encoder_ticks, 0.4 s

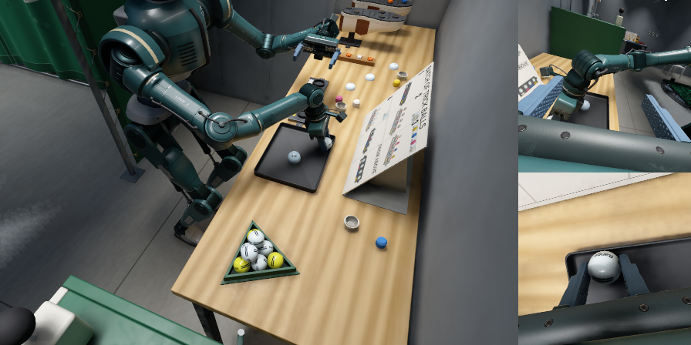R joints 65 9 -70 69 -129 77 52, 589 5 29, 32 14 -94, 8 -99 -12, 41. L joints 35 32 -12 93 -62 80 -56, 480 130 249, 0 -100 -7, -100 -1 3, 110. Torso joints 356. Base. Camera 690 -840 794, -25 61 -75, 92 38 0
2791,2148,1251,2834,577,2927,2637,41,2446,2413,1911,3110,1348,2957,1409,110,356,0,0,2048

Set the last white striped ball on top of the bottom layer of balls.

2841,2191,1284,2903,622,3003,2639,37,2446,2412,1910,3110,1347,2956,1409,110,356,0,0,2048
